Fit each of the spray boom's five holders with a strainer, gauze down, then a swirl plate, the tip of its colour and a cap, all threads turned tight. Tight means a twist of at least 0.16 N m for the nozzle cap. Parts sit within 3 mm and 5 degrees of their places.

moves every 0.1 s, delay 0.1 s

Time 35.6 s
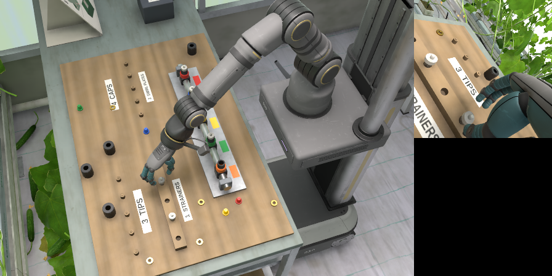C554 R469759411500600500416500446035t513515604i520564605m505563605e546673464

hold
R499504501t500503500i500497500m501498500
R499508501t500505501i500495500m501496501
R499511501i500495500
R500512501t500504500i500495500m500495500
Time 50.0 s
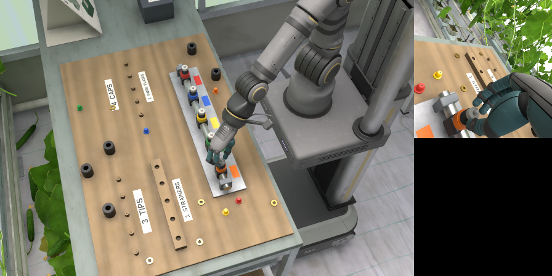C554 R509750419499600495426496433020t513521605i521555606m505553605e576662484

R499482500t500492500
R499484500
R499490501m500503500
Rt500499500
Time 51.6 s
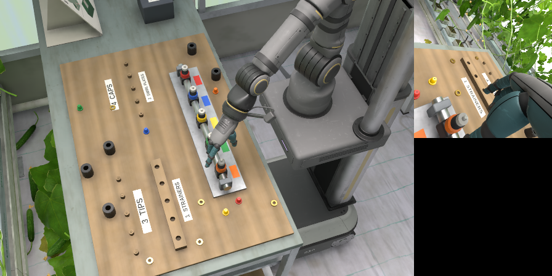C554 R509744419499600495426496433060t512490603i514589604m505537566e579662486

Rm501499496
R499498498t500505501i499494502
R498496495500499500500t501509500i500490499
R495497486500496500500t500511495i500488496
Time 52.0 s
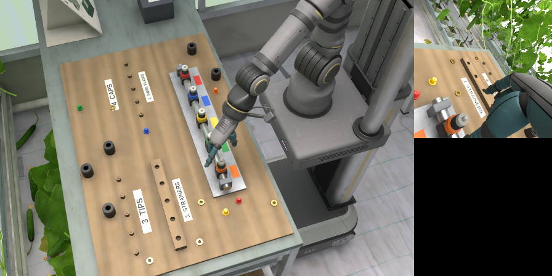C554 R509744418499600495426496432053t513494604i512584605m506536562e579662486

R491502474500493500500t500513488i500488489
R487509462501488499500t500511487i500490487
R484517453501483500500t501511491i501490491
R483523450501480500500t501511496i501490496
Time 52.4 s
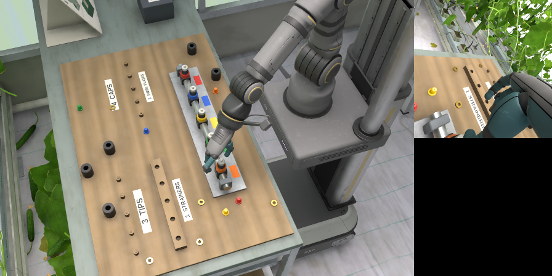C554 R505746407501600496435497424030t513509592i513568592m506536562e570663478

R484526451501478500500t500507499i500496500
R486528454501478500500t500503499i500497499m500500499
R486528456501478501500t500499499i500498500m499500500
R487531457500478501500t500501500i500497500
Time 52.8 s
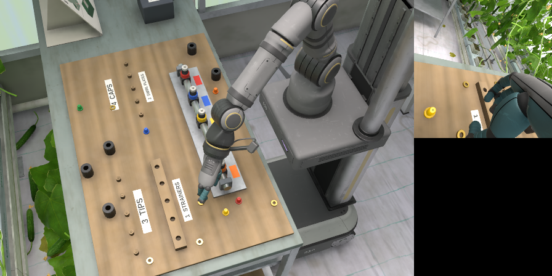C554 R501755392501600499456499410021t513516591i514562591m505536562e556668465

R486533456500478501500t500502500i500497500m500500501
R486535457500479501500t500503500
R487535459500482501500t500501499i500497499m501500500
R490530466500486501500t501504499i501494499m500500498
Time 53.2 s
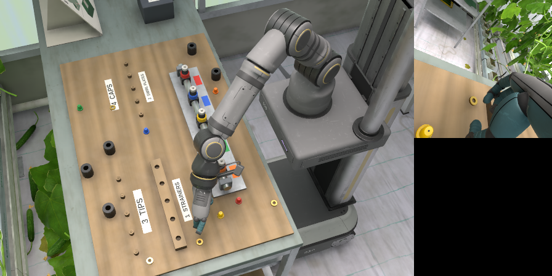C554 R497766377501600500479500402017t513518591i514559591m505536563e542679455

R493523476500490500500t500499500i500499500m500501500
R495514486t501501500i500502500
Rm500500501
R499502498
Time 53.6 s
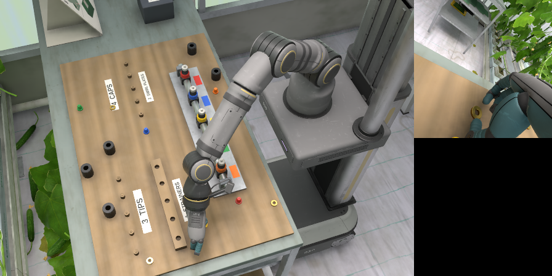C554 R495773370501600500487500401016t514519590i514559591m505537562e537687450

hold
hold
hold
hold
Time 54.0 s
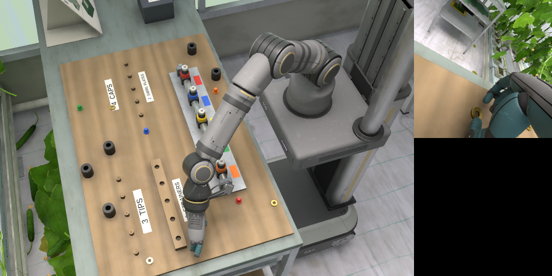C554 R495773370501600500487500401016t514519590i514560591m505536562e537687450

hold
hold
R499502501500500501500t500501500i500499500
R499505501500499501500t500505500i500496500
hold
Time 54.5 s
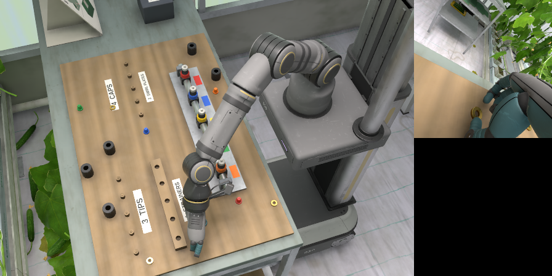C554 R495773370500600500487500401015t514520590i514559591m505536562e537687450

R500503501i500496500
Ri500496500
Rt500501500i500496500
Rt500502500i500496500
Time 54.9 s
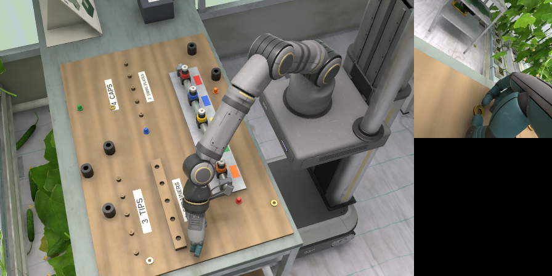C554 R495775370500600500488500401008t515524590i515554591m505536562e537688450

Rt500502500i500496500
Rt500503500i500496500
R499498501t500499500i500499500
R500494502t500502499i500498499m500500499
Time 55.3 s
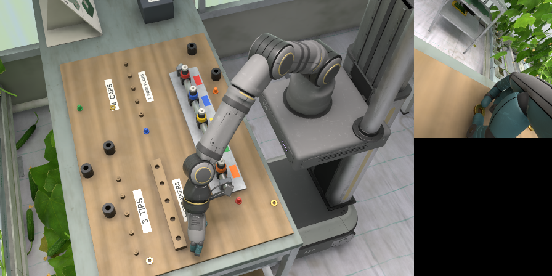C554 R495774370500600500488500401005t514526591i515551592m505536562e537688450

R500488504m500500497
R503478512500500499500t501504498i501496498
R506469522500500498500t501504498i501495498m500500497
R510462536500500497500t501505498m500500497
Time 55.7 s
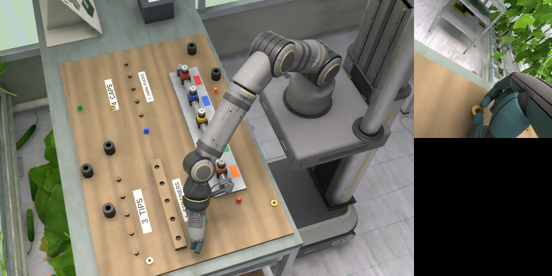C554 R495770372500600500488500401003t515527589i515549591m505536560e539683453

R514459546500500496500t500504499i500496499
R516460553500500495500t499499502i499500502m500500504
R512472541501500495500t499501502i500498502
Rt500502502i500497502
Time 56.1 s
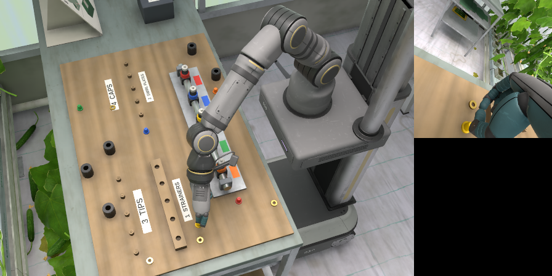C554 R500757387504600500488500401000t515530589i516546591m506536560e546672464

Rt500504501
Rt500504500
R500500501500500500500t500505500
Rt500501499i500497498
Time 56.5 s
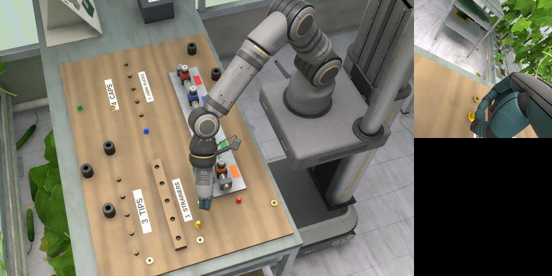C554 R501755390506600501488501401000t515533591i516544592m506536562e547672465

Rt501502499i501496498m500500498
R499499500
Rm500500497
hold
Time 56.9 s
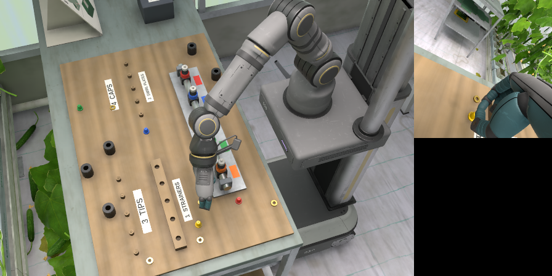C554 R501755390506600501488501401000t515534591i516542592m506536560e547672465

R499496499500501500500t500500499i500500499
R498490497500502500500t499494501i499507500m500500501
R496485490500504501500t499488500i498515500m500500503
R494484481500506501500t499487500i498516500m500500502
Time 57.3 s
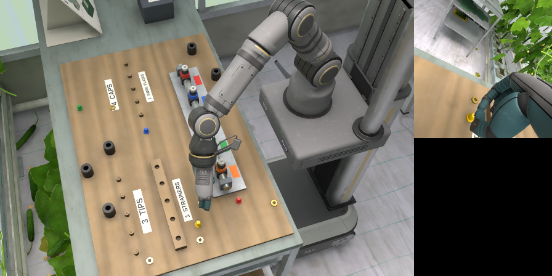C554 R500753389506600501486501401001t514529591i516549592m506536560e548672465

R492490474500508502500m500500502
R491500470500510502500
R491516471500512502500
R491532472499515503500t500499500
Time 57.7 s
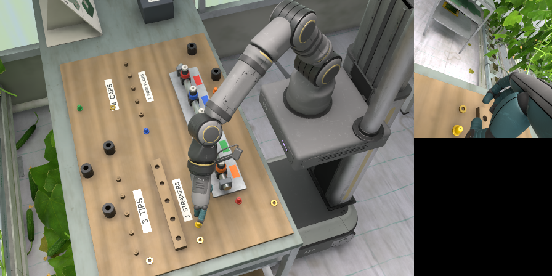C554 R498752380504600500476501403016t514520591i514560592m506536562e547674459

R492545476500517503500
R494551481500516503500
R496546488500513503500
R497535494500509502500
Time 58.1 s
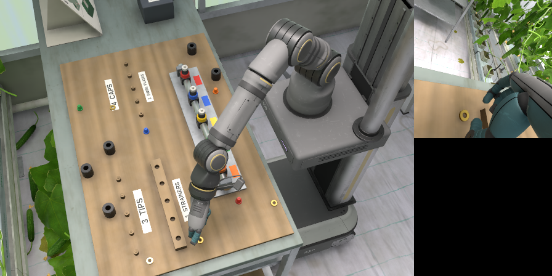C554 R495767372501600500459501409016t514519591i514560592m506536562e545680450

R499521498
R499510499
R500503500
hold
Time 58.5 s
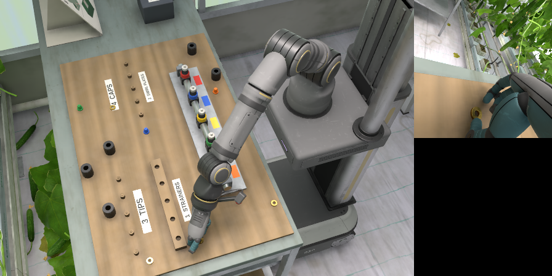C554 R495773371500600500455500411016t514519591i514560592m506536562e545683447

hold
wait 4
R499502502t501503500i500496500
R499505502499501501500t501505500i501495500
Ri501495500
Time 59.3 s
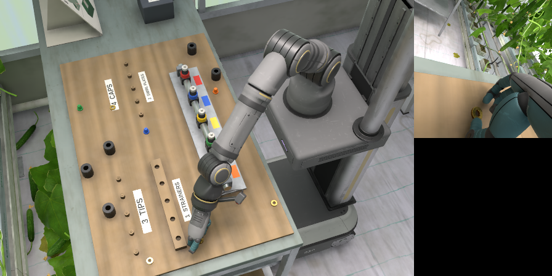C554 R495774372500600500455500411013t514521591i514557592m506536562e545683448

Ri500495500
R500501501500500500500i500495500
Rt500501500i500495500
Rt500502500i501495500
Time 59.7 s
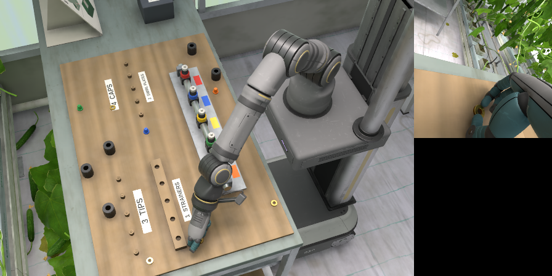C554 R495774372500600500454499411007t515524591i515551592m506536562e544683448

Rt500499500i500499500
Rt500501499i500498499
R499498500t500503498i500497498m500500498
R499493501m500500497
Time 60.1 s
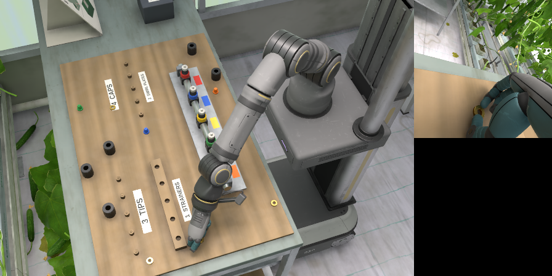C554 R495774372500600500454500411005t515525590i515550592m506536561e544683447

R500485502t501504499i501496499
R503473510500500499500t501504499i501495498m500500497
R506463520499500498500t501505498m500500497
R509457535499500496500t501506498i501494497
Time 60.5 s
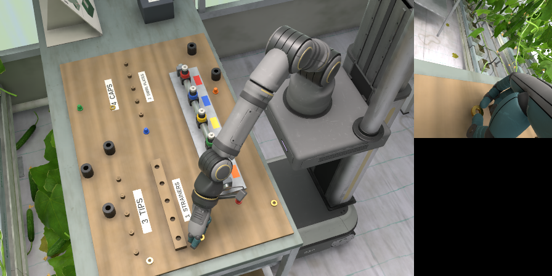C554 R496767374500600499454500411005t515525591i515550592m506536558e547679451

R513456546499500495500t501507497i501493497m500500497
R516460554499500494500
R518464558499500494500
R518471562499500494500m500501498
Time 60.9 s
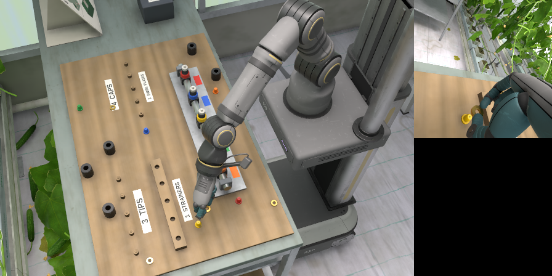C554 R501754390506600498454501411005t515525591i515549592m506536555e555669465

R518476563499500494500
R518485562499499494500
R517492557499500495500
R513500545
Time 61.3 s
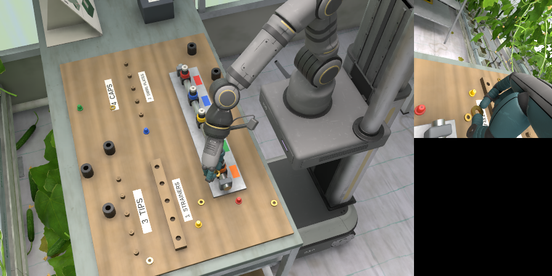C554 R507747410512599496454502411006t515525591i515549592m506537554e566663477

R509504531500500498500
R504504517
hold
hold
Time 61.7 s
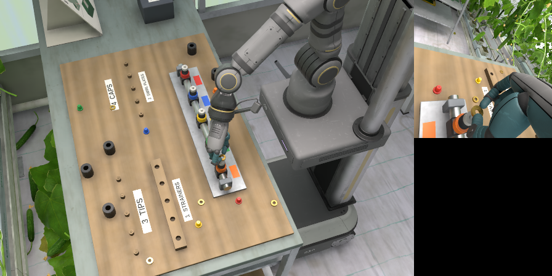C554 R509748418513599496454502411006t515525591i515549592m506537554e570663480

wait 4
R499501500
hold
hold
R500500500
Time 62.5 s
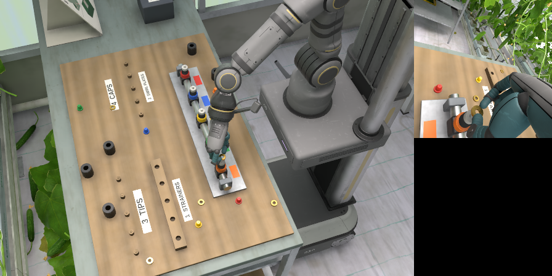C554 R509749418513599496454503411006t515525591i515549592m506537554e570663480

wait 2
R498502500499500499500
R498505500
R497508500
R498509500499500500500
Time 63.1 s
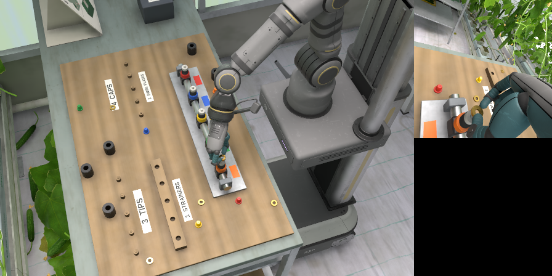C554 R509750418514599496454502411006t515525591i515549592m506537554e569663479

R499508500
R500506501
R500504501
R500503501
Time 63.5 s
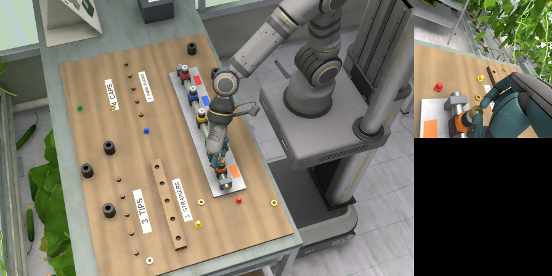C554 R509752418514599495454502411006t515525591i515549592m506537554e568663479

R499502500
hold
hold
hold
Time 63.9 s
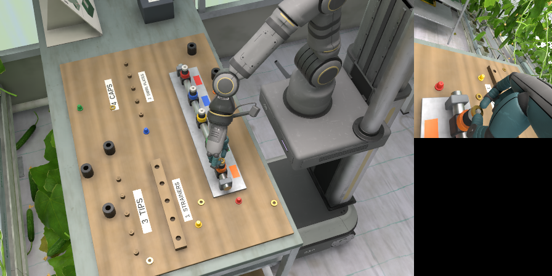C554 R509753418514599495454502411006t515525591i515549592m506537554e567663478

Rt501503499i501496498
R499500500500501500500t499500500i500499500
Rt500499500i500501500
R500498500t500498500i500502500
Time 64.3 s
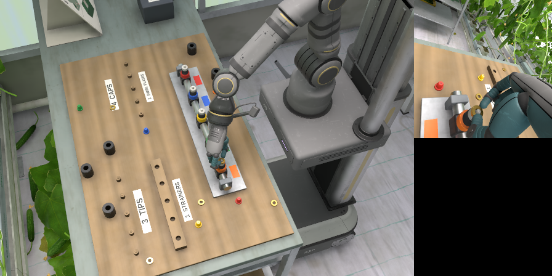C554 R508753418514599495454502411006t515525591i515549592m506537554e567663478

R500495501t500497500i500503500
R501491500t500494501i499508500m500499503
R507491496500499500500t499494501i499509500m500500505
R515494491500498501500t499497499m500499506
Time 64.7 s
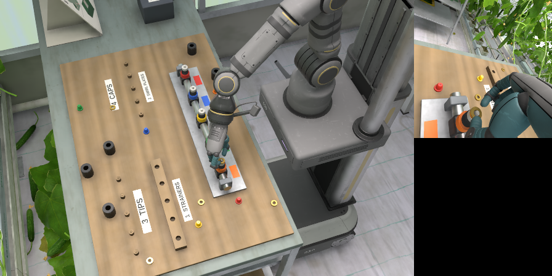C554 R510751417514599495454502411016t514518592i514558592m506537557e569663479

R528503484501497502500m500500505
R539512478501495504500t500501499m500500504
R547521473502493505500
R549527471502492506500i500500499
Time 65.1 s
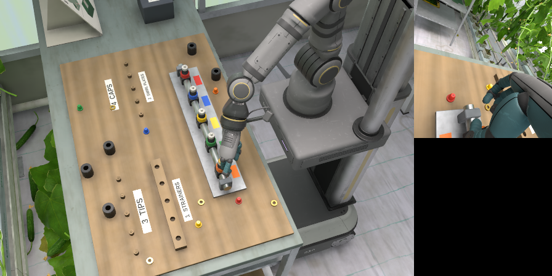C554 R520754411510599497458501409017t514519590i514560592m506537562e573662480

R549532471501492506500
R546534473501492506500
R538531479501493505500
R528524485
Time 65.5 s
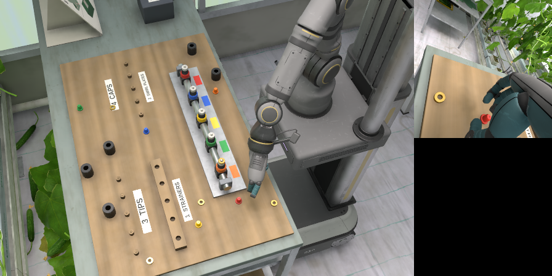C554 R536764402503600499467500406017t514519590i514560591m506537562e571663476

R521518489500497502500
R517516491500498501500
R515515492500498501500
R511513494
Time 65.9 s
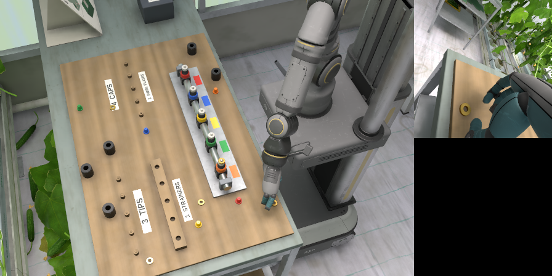C554 R543771399502600500470500405017t514519590i514560591m506537562e568664471

R507508496500499501500
hold
hold
hold
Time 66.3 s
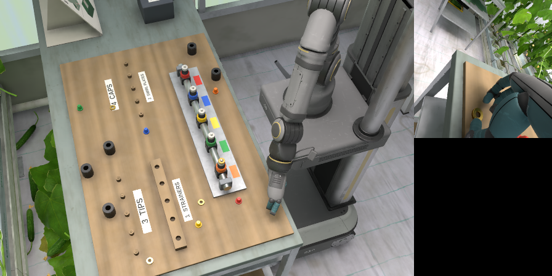C554 R545773398501600500471500404017t514519590i514560591m506537562e568664469

hold
R498503501t500505500i500495500
R497506501500500501500
R497506501
Ri501495500
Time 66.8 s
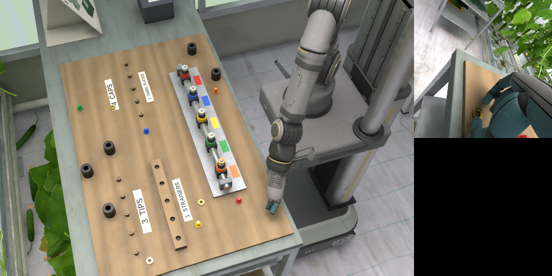C554 R544774398500600500471500404010t514523591i514555591m506537562e568665467

Rt501502500
Ri501496500
Rt500503500i500496500
Rt500499500i500499500
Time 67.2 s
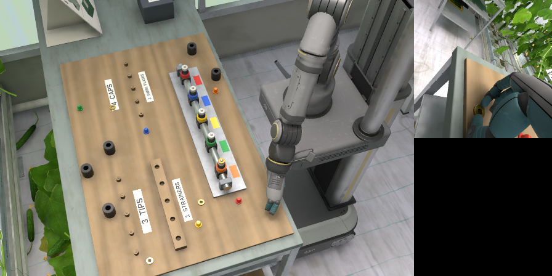C554 R544774398500600500471500404007t515524591i515552591m506537562e568665467

Rt500501499i500498499m500500499
R499499501t500502498i500497498m500500497
R499494501t500504498i500496498
R499487501m500500497
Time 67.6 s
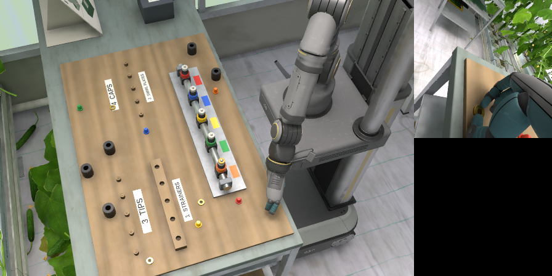C554 R544774398500600500471500404006t515525590i515550591m506537560e568665467

R496482504499500499500t500504499m500500497
R493480506i501495498
R490480509t500505498m500500497
R489480510500500499500t500506498i501494498
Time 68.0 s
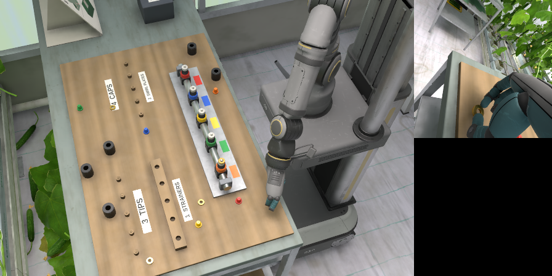C554 R543769399500600499471499404005t515525590i515550591m506537557e570663473

R481475518501500498500
R471469529501500497500m500500498
R462467539501500496500
R457468544500500495500
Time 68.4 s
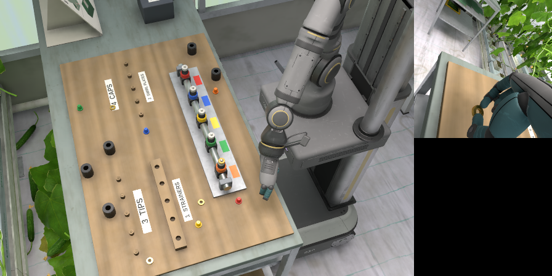C554 R535758407503600499471500404005t514525591i515550592m506537554e576662481

R455472546500500495500t500507497i501493497m500501499
R454475547500500495500
R453479548500500495500
R452483548500500495500
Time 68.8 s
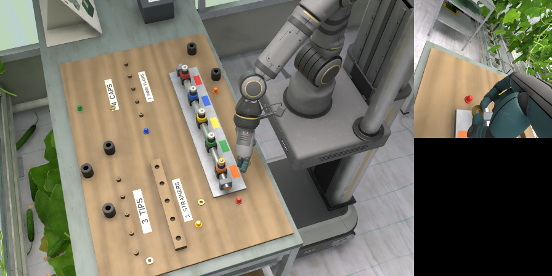C554 R522751420508600499471501404006t514525591i515550592m506538553e577662484

R453490546500500496500
R456496542500500496500
R466502533
R476504524
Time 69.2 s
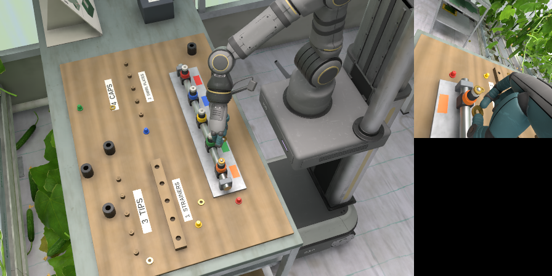C554 R506747434513599498471502404006t514525591i515550592m506538553e569663482

R486504513
R493502506
hold
hold
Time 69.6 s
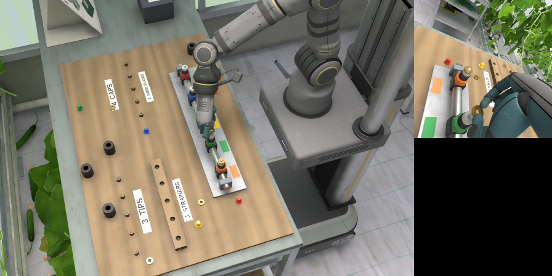C554 R502748439514599498471502404006t514525591i515550592m506538553e566663481

R501503500501500504500
R502506500501501507500
R502509500501501507500
R501509500
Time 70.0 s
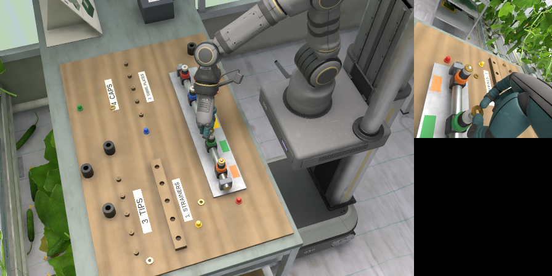C554 R502750439509600499471502404006t514525591i515550592m506538553e568663481

R500508500500500502500
R500507500
hold
R499503501
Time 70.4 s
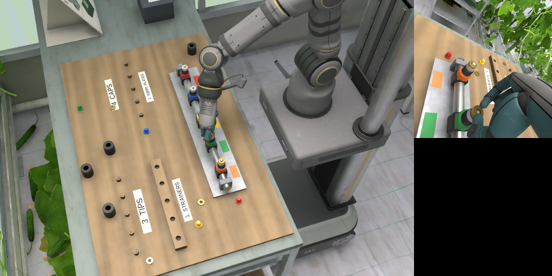C554 R502752439506600499470501405006t514525591i515550592m506538553e567663481

hold
hold
hold
hold
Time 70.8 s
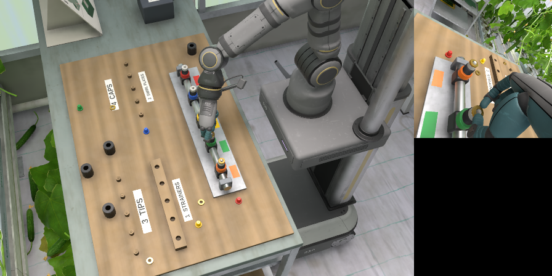C554 R502753439506600499470501405006t514525591i515550592m506538553e567663481

Rt501505498i501495497
R500500500500501500500t500502499i500498499
Rt500499500i500501500
R500498500t500498500i500502500
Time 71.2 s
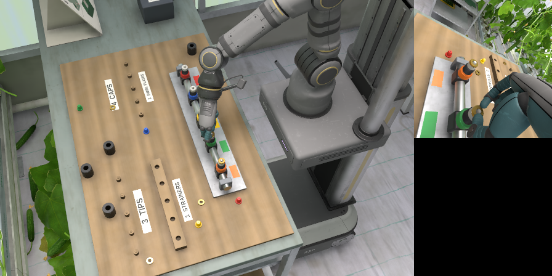C554 R502753439506600499470501405006t515525591i515550592m506538553e567663481

R499492500t500497500i500503500
R499486498t499495500i499507500m500499503
R498482492t499494500i499509500m500499506
R497483483500499500500t500497500m500499506
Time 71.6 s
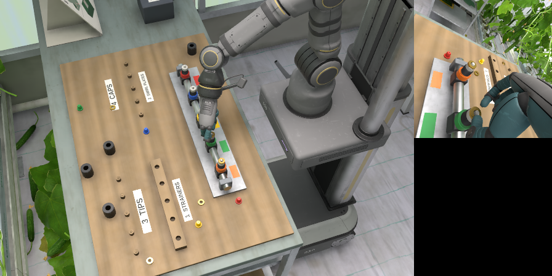C554 R502750439506600499469501405012t514521591i515555592m506537555e569663482

R494491468500498501500t500499500m500500505
R491501454500497502500m499500504
R490515443500496502500
R489525439500496503500i500500499
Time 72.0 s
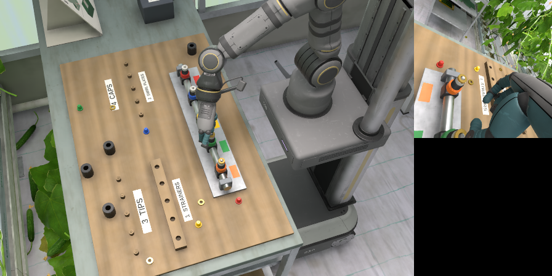C554 R500748428505600500472501404017t514519591i514560592m505537561e565664478

R490536441500496503500m500500501
R490542444500496503500
R492547452500496503500e459522474
R493547460
